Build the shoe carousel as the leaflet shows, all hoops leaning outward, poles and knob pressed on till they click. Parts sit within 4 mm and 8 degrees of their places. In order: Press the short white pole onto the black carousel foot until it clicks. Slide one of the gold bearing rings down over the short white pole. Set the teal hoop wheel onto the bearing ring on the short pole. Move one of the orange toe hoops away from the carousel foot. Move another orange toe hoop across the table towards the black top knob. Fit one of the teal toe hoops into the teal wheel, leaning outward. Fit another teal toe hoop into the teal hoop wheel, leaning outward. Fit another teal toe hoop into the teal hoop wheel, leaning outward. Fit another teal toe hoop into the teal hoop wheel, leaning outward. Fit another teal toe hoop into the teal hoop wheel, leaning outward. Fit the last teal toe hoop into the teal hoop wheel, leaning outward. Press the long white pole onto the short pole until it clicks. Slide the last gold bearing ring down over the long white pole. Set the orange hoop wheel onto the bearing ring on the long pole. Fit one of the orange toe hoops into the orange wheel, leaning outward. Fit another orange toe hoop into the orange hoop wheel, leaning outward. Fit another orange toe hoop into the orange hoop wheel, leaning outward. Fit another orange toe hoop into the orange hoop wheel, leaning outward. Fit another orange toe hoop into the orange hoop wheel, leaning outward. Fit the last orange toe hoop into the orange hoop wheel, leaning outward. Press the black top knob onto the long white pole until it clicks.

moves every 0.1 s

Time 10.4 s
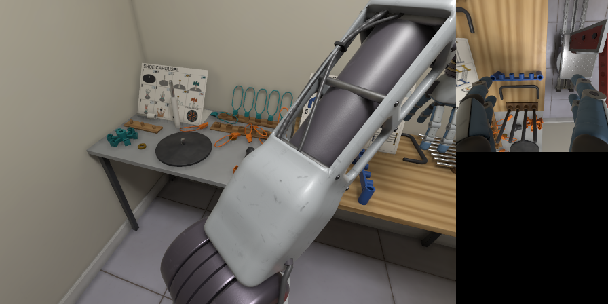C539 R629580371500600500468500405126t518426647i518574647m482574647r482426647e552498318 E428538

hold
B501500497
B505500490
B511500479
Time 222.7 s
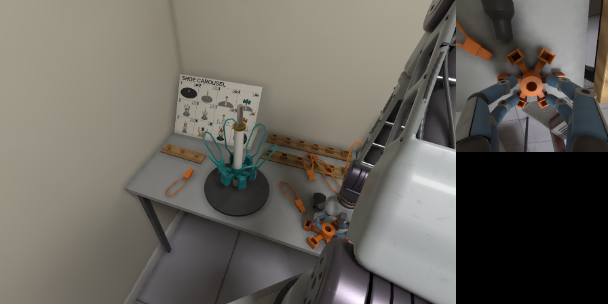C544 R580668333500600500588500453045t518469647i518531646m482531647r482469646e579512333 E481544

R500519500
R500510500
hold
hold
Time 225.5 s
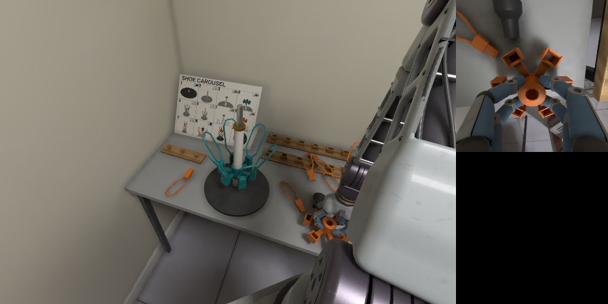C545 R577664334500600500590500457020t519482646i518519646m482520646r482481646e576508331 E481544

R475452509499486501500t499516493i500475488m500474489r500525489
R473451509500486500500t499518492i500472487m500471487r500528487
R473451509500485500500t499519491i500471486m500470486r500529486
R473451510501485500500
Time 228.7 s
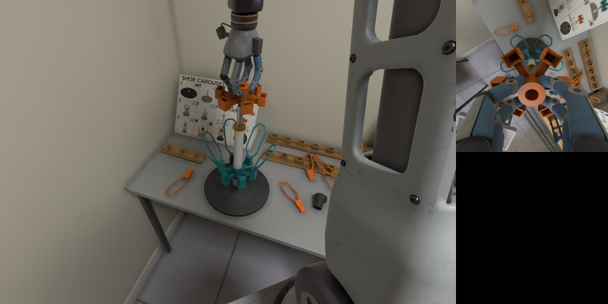C545 R505572385500600501572499569019t519483645i518518645m482519646r482481645e524476298 E481544

R500501500i502471485m502471486r502530485
R500505501500498500500i502472486m502471487r502530486
R499508502500497499500i502472486m502471486r502529486
R499507502i502471486m502471486r502530486
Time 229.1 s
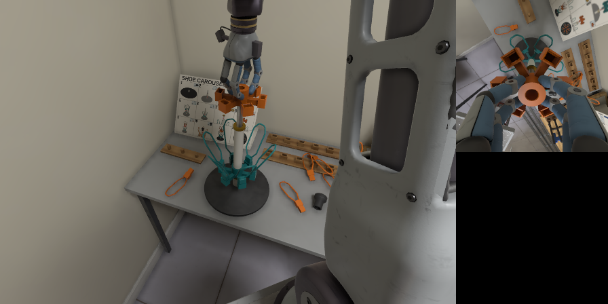C545 R504574386501600500570499571019t519483645i518518645m482519646r482481645e524476299 E481544

Ri502471485m502471486r502530485
R501505500i502471485m502471486r502530485
R501511500i502471486m502471486r502529486
R501519500i502471486m502471486r502529486
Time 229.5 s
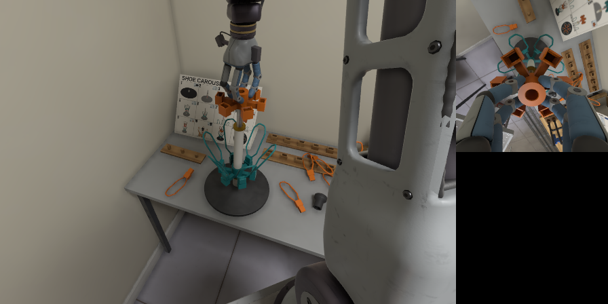C544 R504577386501600500570499571019t519483645i518518645m482519646r482481645e524477300 E481544

R500525499i502471485m502471486r502530485
R500531500i502472485m502471486r502529485
R500533501i502472485m502471486r502529485
R500530501i502472486m502471486r502529486
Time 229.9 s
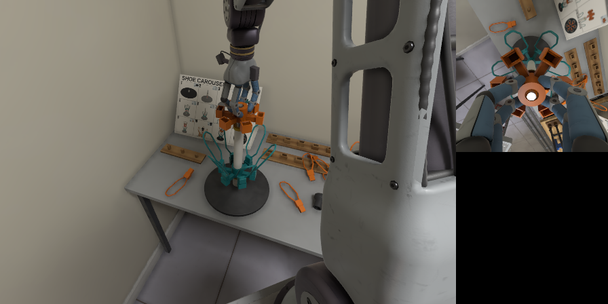C544 R504590386501600500570499571018t519483645i518518645m482519646r482481645e523479305 E481544

R500523500i502472486m502471487r502529486
R500512500i502472486m502471487r502530486
Ri502472486m502471487r502530486
R500501501i502472485m502471486r502529485
Ri502472485m502471486r502529485
Ri502472486m503471486r502530486
Ri503472486m503471486r503530486
Ri503472486m503471487r503530486
Ri503472486m503471486r503530485
R500501500500500500500t499514494i502478490m502477490r502523490
Rt500505499i501492498m501492498r501508498
Rt500499500i500500501m500500501r500500501
Ri500501500m500501500r500499500
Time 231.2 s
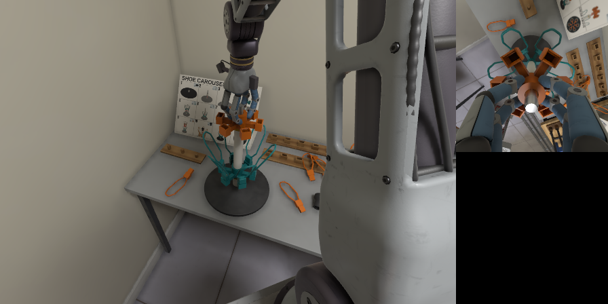C544 R504594386501600500570499571022t520481646i518519646m482520646r482479646e522480307 E481544

hold
Rt500500499i500500499m500501499r500500499
Rt499498500i500502500m500502500r500498500
Rt499492500i500508500m500507500r500494500
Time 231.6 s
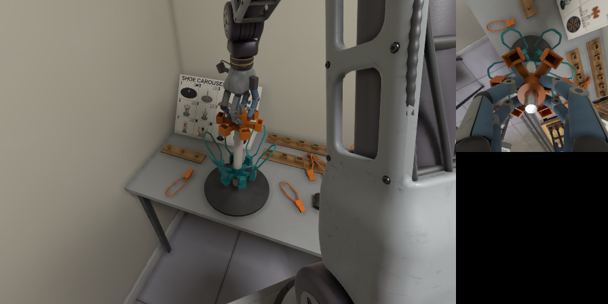C544 R504594386501600500570499571025t519479645i518521645m482523646r482477646e522480308 E481544

Rt499488501i500512501m500510500r500490500
Rt499489501r500490500
Rt500496501i500505501m500504501r500496501
Ri500501500
hold
Rm500499500r500501500
